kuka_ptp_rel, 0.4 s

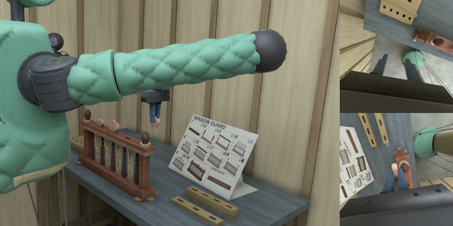R joints 106 42 -105 134 -84 80 -1, 532 -87 333, 0 -1 -100, -100 0 0, 11. L joints 124 105 -107 135 95 -107 -142, 418 560 392, 0 0 -100, 12 -99 0, 47. Torso joints 773. Base. Camera -320 -1099 666, 66 72 -22, 74 -67 5

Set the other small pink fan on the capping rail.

R: PTP_REL {A1 -2.22, A2 -11.08, A3 0.57, A4 -2.39, A5 -1.59, A6 -2.11, A7 8.81}
R: GRIP(0.0)
L: PTP_REL {A1 -0.02, A2 -0.05, A3 -0.03, A4 0.16, A5 -0.03, A6 0.04, A7 0.19}
SET_torso({t1 1.0})
